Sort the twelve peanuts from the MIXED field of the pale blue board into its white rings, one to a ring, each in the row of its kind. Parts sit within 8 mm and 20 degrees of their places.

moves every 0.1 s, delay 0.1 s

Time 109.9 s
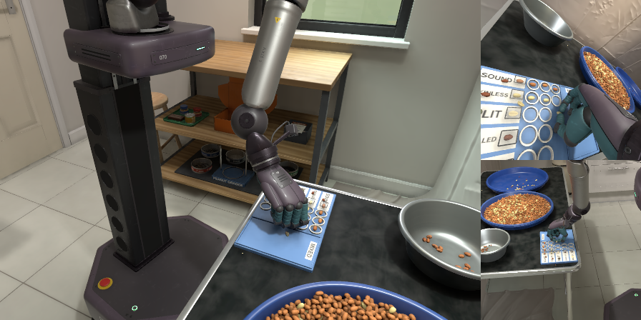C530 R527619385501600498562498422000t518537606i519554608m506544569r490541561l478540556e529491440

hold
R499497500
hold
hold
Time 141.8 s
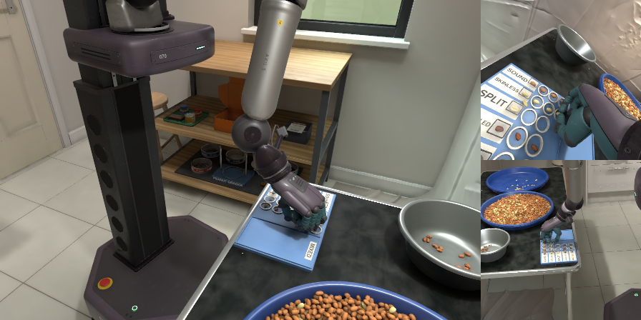C530 R535620383503600499586497449000t517537606i519553607m507543569r490541561l478540556e525489425

R498500501
hold
Rt501502500
R499500500
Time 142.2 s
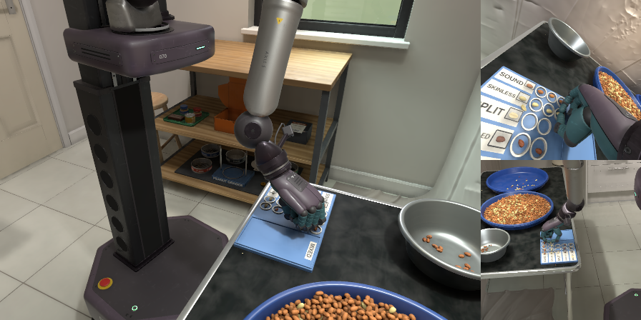C530 R534620383503600499583497444000t517537606i519553607m507543568r490541561l478540556e526489426

hold
hold
Rt500501500
Rt499500500i500499500
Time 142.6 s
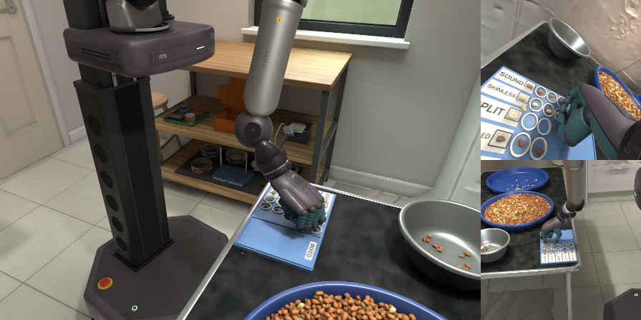C530 R534620383503600499583497444000t518538606i519553607m507543568r490541561l478540556e526489426

Rt500498500i500502500
R499499500t500495500i499505500
R499496500
R498491501500501500500t500498500i499505500m500500502r500500502l500500501
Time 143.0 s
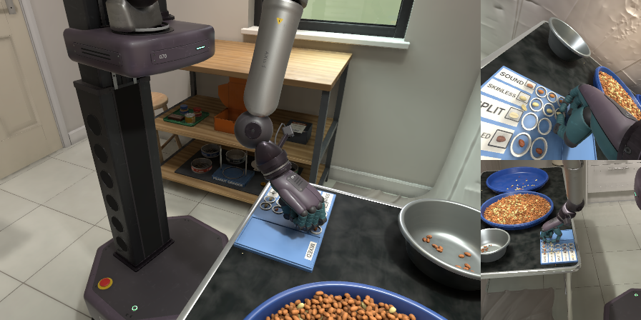C530 R534620383502600499583497445000t517535606i519556607m507543568r490541561l478540556e526489426

R493488510500508500500m500499503r500499503l500500502e502490517
R488487522500516500500m499500504e505489533
R481491537500525500500i500501500r500500502l500500502e509492552
R476496545500530500500m500500502r500500502
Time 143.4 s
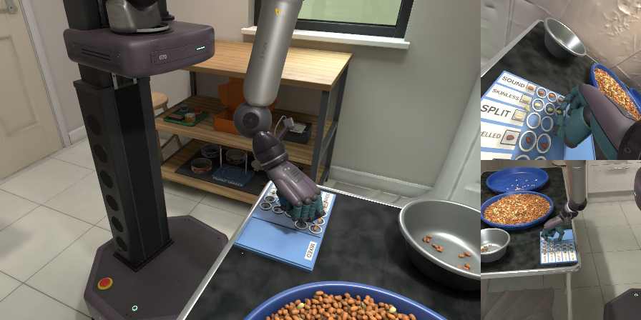C530 R532617387502600498577497436002t517534606i518560608m506543572r491540564l478540558e526486431

R476502543500529500500m500501502
R480506534500524501500l501499501
R487505520500515501500
R493503510
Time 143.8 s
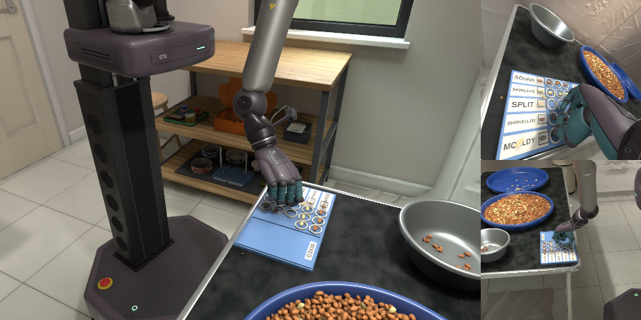C530 R525618401501600498552497415003t517534606i518560608m506544574r491540566l479539559e529487451

hold
hold
hold
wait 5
R500500499
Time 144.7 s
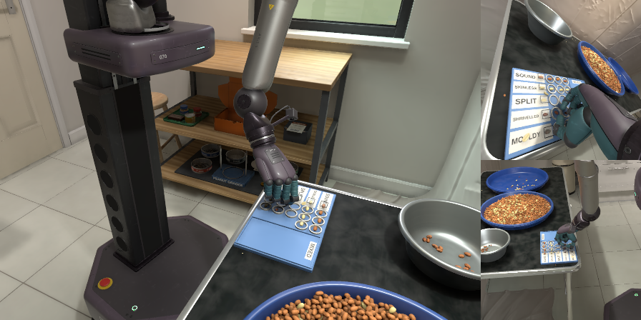C530 R525618402501600498550498414003t517534606i518560608m506544574r491540566l479539559e529487453

hold
hold
hold
R501502500500498500500t500504500i500495500
R502504500500497499500
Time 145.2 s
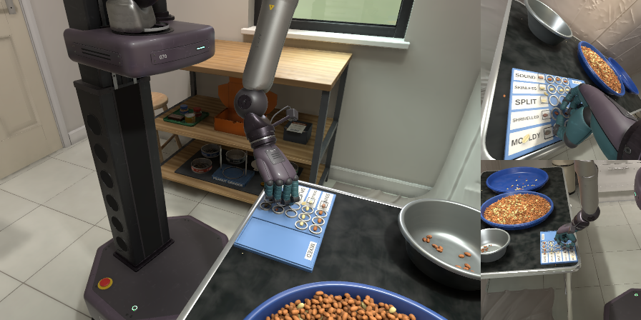C530 R525618402501600498551498414002t517534606i518559608m506544574r491540566l479539559e529487452

R502505499500497499500
R501505499t500502500i500495500
hold
R500502500t500502501i500496500
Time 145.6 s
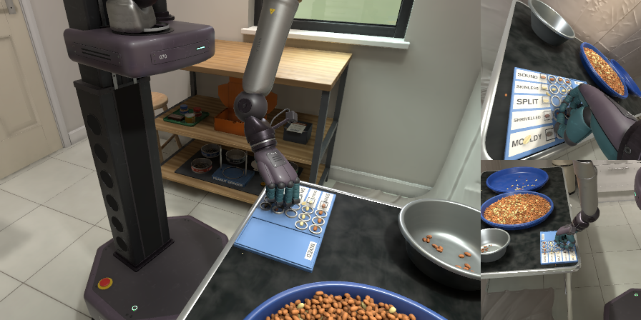C530 R526620402502600498553497415000t517538606i519554608m506544574r491540566l479539559e530489451

R499501500t500499500i500498499
R499501500t501501499i501497498m500500498r499500498l500500498
Rm500500497r499500497
R499501500500498500500m500500497r500500497l500500497
